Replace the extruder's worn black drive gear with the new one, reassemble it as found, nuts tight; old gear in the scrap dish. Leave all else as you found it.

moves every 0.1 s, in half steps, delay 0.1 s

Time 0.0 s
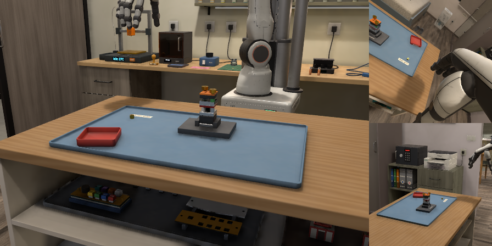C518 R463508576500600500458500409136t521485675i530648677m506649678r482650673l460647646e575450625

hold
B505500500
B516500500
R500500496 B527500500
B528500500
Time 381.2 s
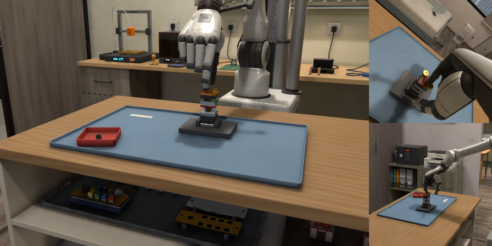C518 R515544485500600500473500404029t521533676i521604679m509562605r486557593l470556584e567451606

R484498520i499497499
R493498525i500496499
R501498526i500496499
R507500525i501496500
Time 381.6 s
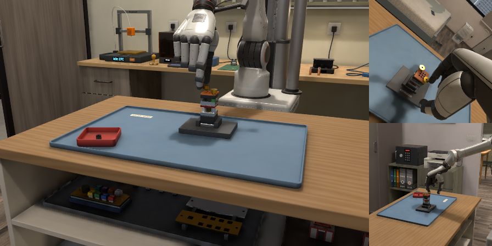C518 R512544488500600500472500404029t521533676i520603678m509562605r486557593l470556584e567451608

R516500520i501495500
R522498514i501495500
R526498503
R528498495
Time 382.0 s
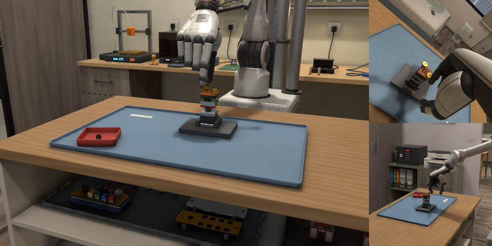C518 R515544493500600500472500404027t521533676i521600678m509562605r486557593l470556584e569451612

R525498487
R516498482i500501500
R506500477i500503500
R497500476
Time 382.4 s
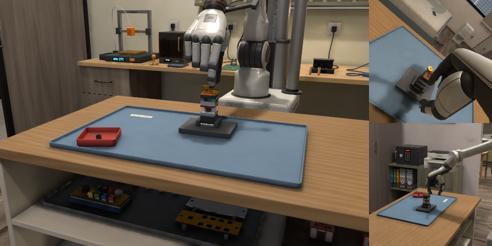C518 R520544489500600500472500404025t521533676i522595677m509562605r486557593l470556584e570451612

R488498479i499507501
R480498484i499507501
R474498483i498508501
R470500483
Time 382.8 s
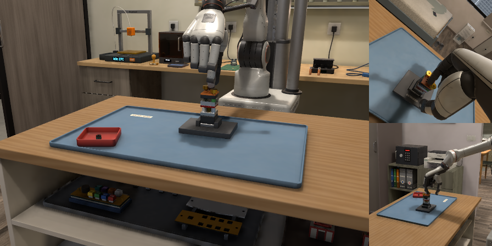C518 R518544485500600500473500404027t521533676i522600678m509562605r486557593l470556584e567451607

R479500490
Ri500498500
Ri500497500
hold
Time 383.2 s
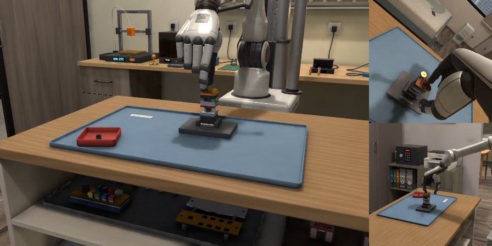C518 R514544483500600500472500404028t521533676i521602678m509562605r486557593l470556584e565452604

hold
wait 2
R502498502
hold
hold
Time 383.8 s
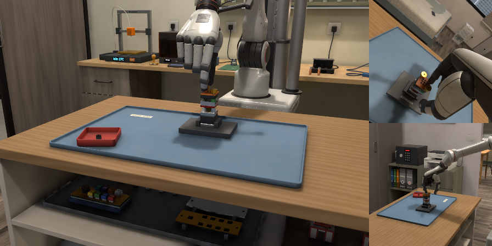C518 R515544483500600500472500404027t521533676i521601678m509562605r486557593l470556584e566452604

hold
R494498515
R489500527
R489498531
R493500527
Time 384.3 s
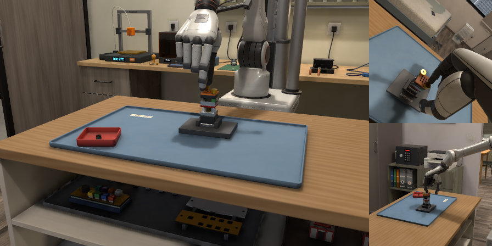C518 R514544485500600500472500404028t521533676i521602678m509562605r486557593l470556584e566451606

R501500526i501495499
R509500525i501494499
R516498520i501493499
R522498514
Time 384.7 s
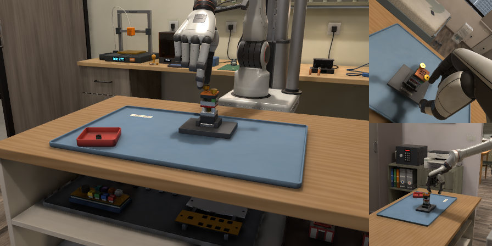C518 R513544491500600499472499404028t521533676i521601678m509562605r486557593l470556584e568451610

R527498505
R528498495
R523500487i500501500
R516500482i500502500
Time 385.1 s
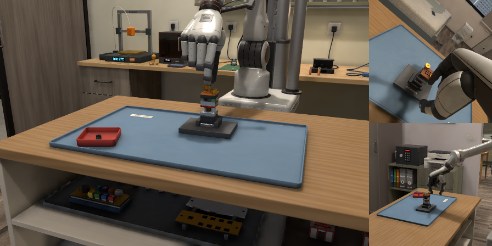C518 R518544492500600500472500404026t521533676i522597678m509562605r486557593l470556584e570451613

R508498479i500503500
R495498476i499505501
R488498479i499505501
R482498484i498506501
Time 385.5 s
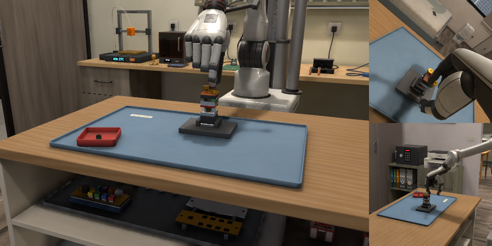C518 R520544487500600500472500404025t521533676i522596677m509562605r486557593l470556584e569451609

R477498490i498507501
R472500499
R475500509
R480500516
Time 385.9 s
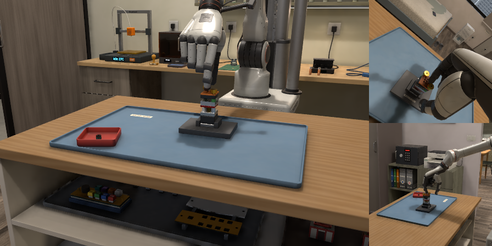C518 R516544485500600500473500404029t521533676i521604678m509562605r486557593l470556584e567451606

R486500522i500498500
R492498523i500496500
R501498524i500495500
R507498525i501493499
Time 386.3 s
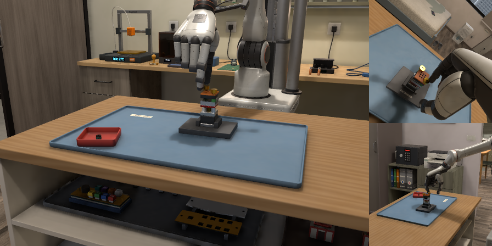C518 R512544488500600500472500404030t521533676i520606679m509562605r486557593l470556584e567451608

R516500520
R524500514i501493499
R527498505
R530498495i501497500
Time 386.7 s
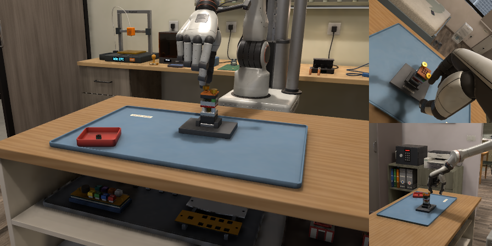C518 R515544492500600499472499404027t521533676i520599678m509562605r486557593l470556584e569451612

R523498486i501500500
R516500482i500502500
R506500479
R497498476i499505501
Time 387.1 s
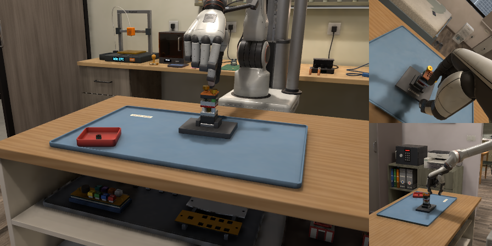C518 R520544490500600500472500404025t521533676i522596677m509562605r486557593l470556584e570451612

R488498479i499505501
R482498484i499506501
R474500485i498506501
R470500485i498505500
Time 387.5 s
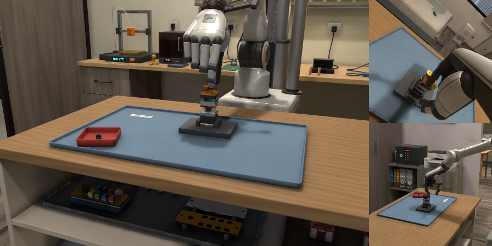C518 R519544485500600500473500404026t521533676i522599678m509562605r486557593l470556584e567451607

R479500490
Ri500499499
Ri501497500
hold
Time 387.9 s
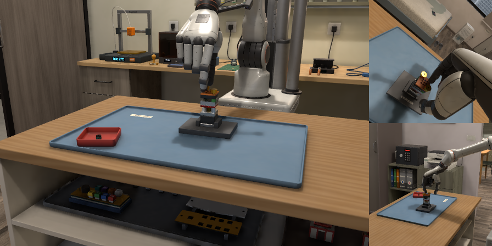C518 R514544483501600500472500404029t521533676i521603678m509562605r486557593l470556584e565452604

R500498504i500498500
R496498515
R489498527
R489498529
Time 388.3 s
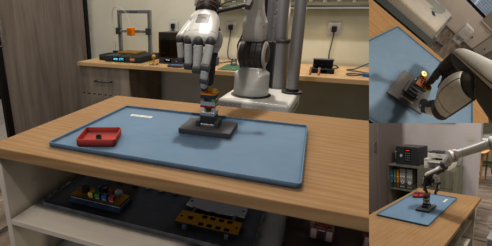C518 R514544483500600500472500404027t521533676i522601678m509562605r486557593l470556584e566451605

R493498529
R501500526i501496500
R509500525i501495499
R516500520i501494499
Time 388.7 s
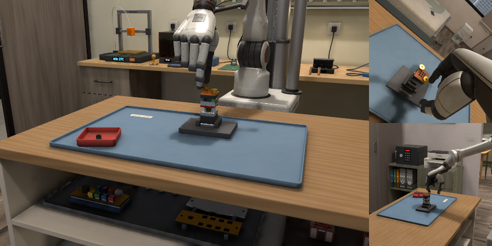C518 R512544489500600499472499404029t521533676i521603678m509562605r486557593l470556584e568451609

R524500514
R526500503
R528500495
R523498487i500501501
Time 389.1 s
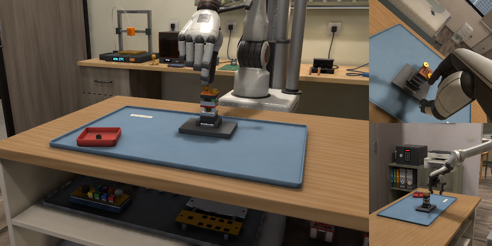C518 R516544492500600499472499404026t521533676i522597677m509562605r486557593l470556584e570451612

R516498482i500502501
R508498477
R498500478i499505501
R488500479
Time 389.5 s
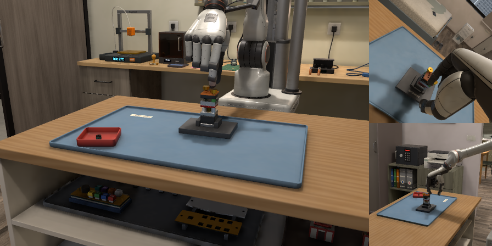C518 R520544489500600500472500404025t521533676i522596678m509562605r486557593l470556584e569451611

R482500484i498506500
R474500483i498507500
R470500485i498505500
R479500490
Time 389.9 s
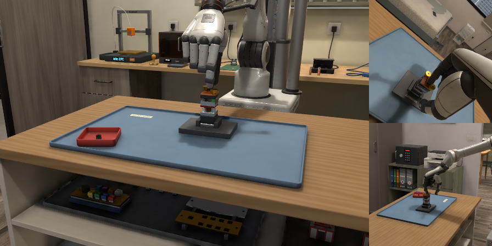C518 R517544484500600500473500404028t521533676i521602678m509562605r486557593l470556584e567451606

Ri500498500
hold
hold
R496498517i500498500
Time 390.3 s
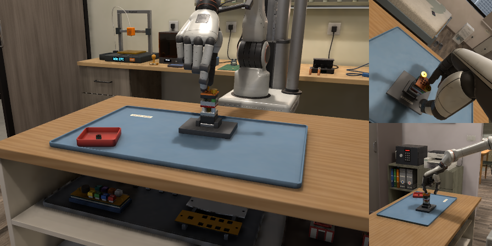C518 R514544483500600500472500404028t521533676i521602678m509562605r486557593l470556584e565452604

R489498529
R489496531
R493498527i501497500
R501500526
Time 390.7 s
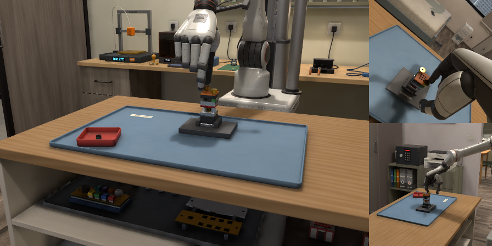C518 R513544487500600499472499404029t521533676i521603678m509562605r486557593l470556584e567451607

R507500525i501495499
R516500522i501494499
R524500514
R528498503
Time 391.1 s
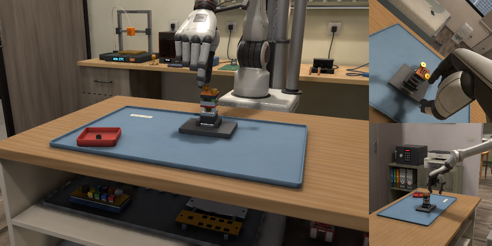C518 R514544492500600499472499404027t521533676i521600678m509562605r486557593l470556584e569451611

R528498495
R523498487i500501500
R516498482i499502500
R506500477
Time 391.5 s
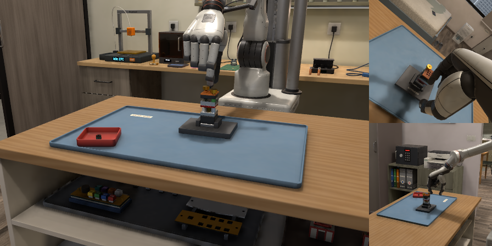C518 R519544491500600500472500404026t521533676i522598678m509562605r486557593l470556584e570451612

R496500478500500500500
R488500479
R482498482i499504501
R474498483i499506501
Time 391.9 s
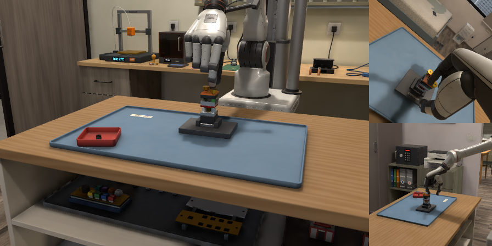C518 R520544486500600500472500404025t521533676i522596677m509562605r486557593l470556584e568451608

R470500485i499506501
R479502492i499503501
Ri499500500
R500496502i500498500
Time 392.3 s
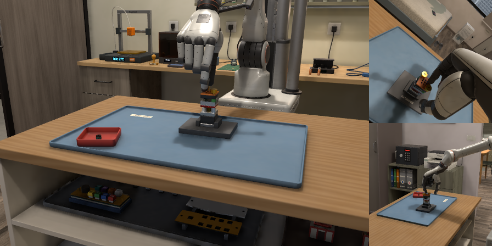C518 R514544483500600500472500404028t521533676i521603678m509562605r486557593l470556584e566452604

hold
R498498504i500498500
R494498515
R489498525
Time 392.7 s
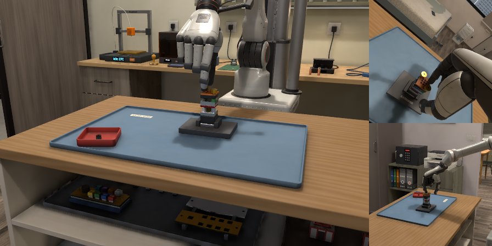C518 R514544483500600500472500404027t521533676i521601678m509562605r486557593l470556584e566451604

R489498529
R493500529
R501500526
R509500525i501496499
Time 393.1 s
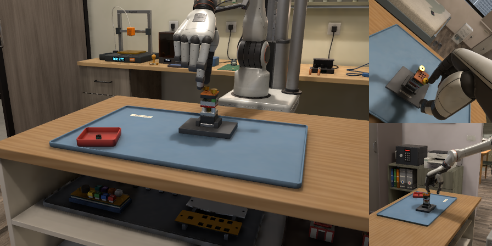C518 R512544488500600499472499404028t521533676i521603679m509562605r486557593l470556584e567451608

R516500520
R524500514i501496499
R527498505
R530498495
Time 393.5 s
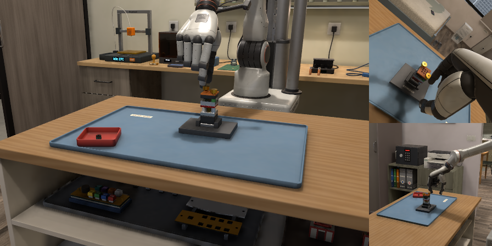C518 R515544493500600500472499404026t521533676i521599678m509562605r486557593l470556584e570451612

R523498486i500501500
R516498480
R508500479i499502500
R498500478i499503501
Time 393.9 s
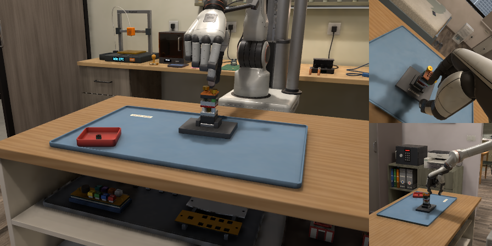C518 R520544490500600500472500404026t521533676i522598677m509562605r486557593l470556584e570451612

R488498479
R480498482
R472500483i499504501
R470500485i499504501
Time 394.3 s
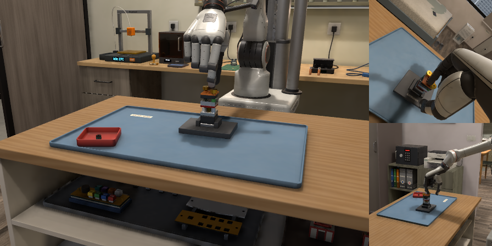C518 R519544485500600500473500404026t521533676i522598678m509562605r486557593l470556584e568451607

R479500492i499503500
R494498499i499500500
Ri500499499
hold
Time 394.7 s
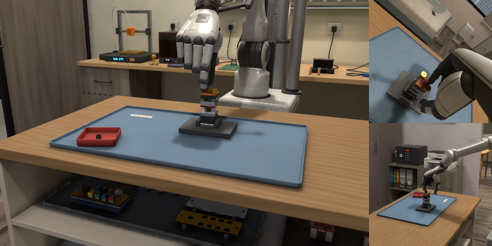C518 R514544483500600500472500404028t521533676i521602678m509562605r486557593l470556584e566452604

Ri500499500
R498498498496500500500
R498498496492500503500
R498500496490500503500
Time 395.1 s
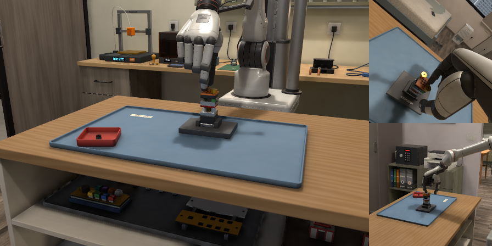C518 R514544482500600499472499404027t521533676i521601678m509562605r486557593l470556584e566451604

R500500496490500503500
R498502496490500503500
R498502496490500503500
R500502498
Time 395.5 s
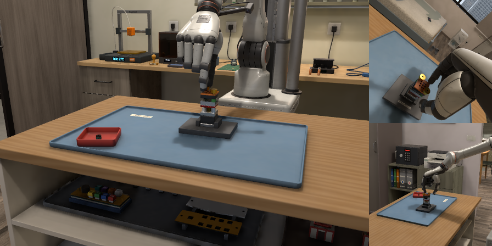C518 R514544481497600492472492404027t521533676i521601678m509562605r486557593l470556584e566451606

R500500500
hold
hold
Rt500502501i500496500
Rt500504501i500494500
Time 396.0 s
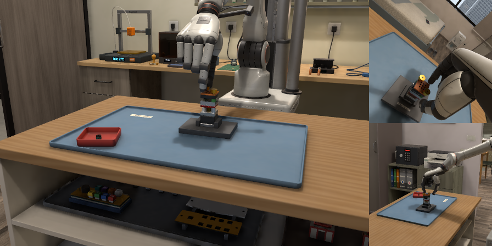C518 R514545480497599490473489404027t521533676i521601678m509562605r486557593l470556584e567451606

Rt500505500i500494500
Rt500506500i500494500
Rt500506500i500494500
Rt500505500i500493500
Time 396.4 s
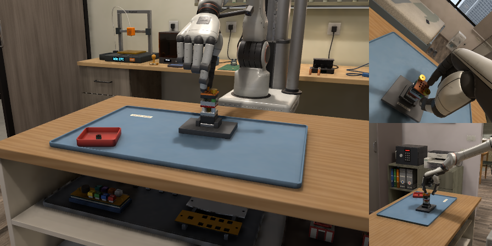C518 R514545480497599490473489404019t521538677i522594678m509562605r486557593l470556584e567451606

Rt500505500i501493500
Rt500505500i501493500
Rt500505500i501493500
Rt500506500i501493500
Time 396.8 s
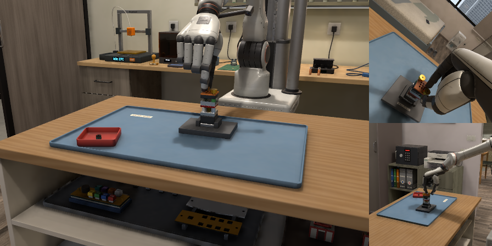C518 R514545480497599490473489404009t522544677i522587679m509562605r486557593l470556584e567451606

Rt500506499i500498499
Rt500505498i501494498
Rt501511496i502487495m500500496r500501497l500500497
Rt502518494i503480493r500500496l501500496
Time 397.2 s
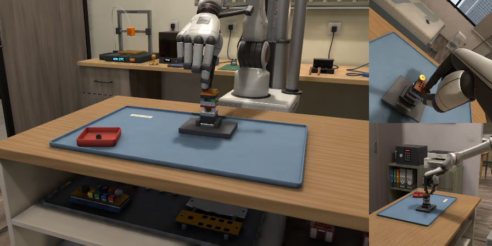C518 R514545480497599490473489404003t522548677i523583679m509562605r486557593l470556584e567451606

Rt502519494i503480493m500500495r500500496l501501496
Rm500500495r500500496l501501496
Rr500501496
Rm500500496r500501496l500501497
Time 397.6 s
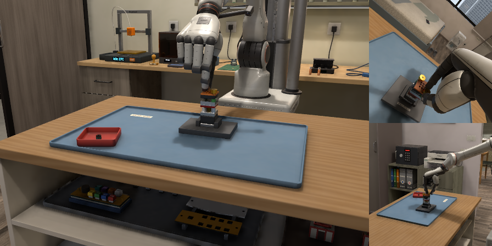C518 R514545480497599490473489404002t521548676i523581678m509562599r486557588l470557579e567451606

Rm500500496r500501496l500501497
R500498502500502500500
R500498502500506500500m500500496r500501496l500501497
R500498502500510500500
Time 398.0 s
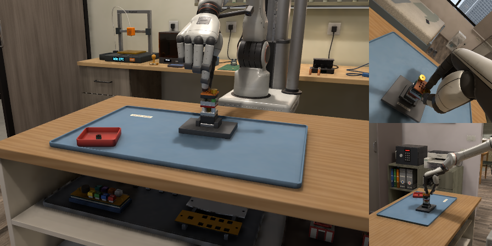C518 R514545480497599490472489405002t521548676i523581678m509562594r486558584l469558575e567451606

R500498502500516500500m500501496r500501497l500501498
R500498502500522500500
R500498502500528500500m500501498r499502499
R500498502500530500500
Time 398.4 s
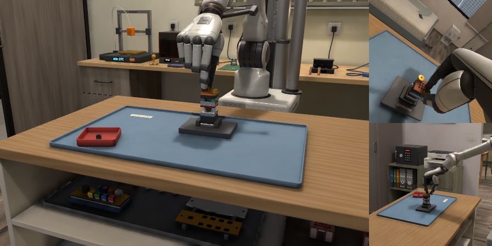C518 R514545480496599490461490409003t521549676i523581678m509563590r486559580l469559573e567451607

R500498502500530500500
R500498502500530500500
R500498502500530502500
R500498502500532502500
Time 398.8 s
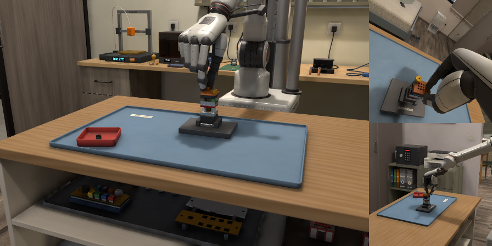C518 R514545480495599491441490420003t521549676i523582678m509564589r485560580l469559573e568451607

R500498502500532500500
R500498502502530500500
R500498500502530502500
R500496500500530502500
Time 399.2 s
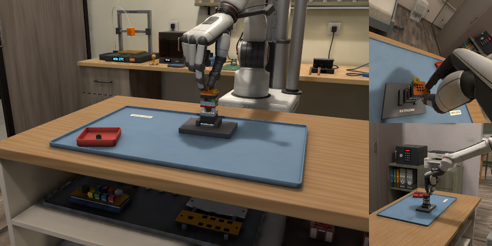C518 R514545480493599493424490436003t521549676i523582678m509564589r485560580l469559573e568451604

R500496502500526500500
R500498502500524500500
R500498502500520500500
R500496502502514500500
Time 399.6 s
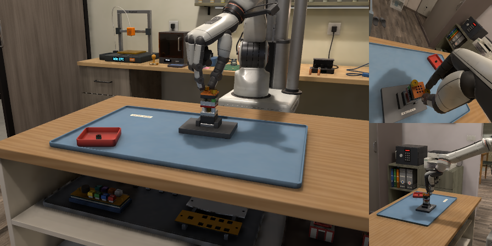C518 R514545480491599494414490451003t521548676i523581678m509564589r485560580l469559573e568452600

Rt505519494r500501499
R500498502
hold
hold
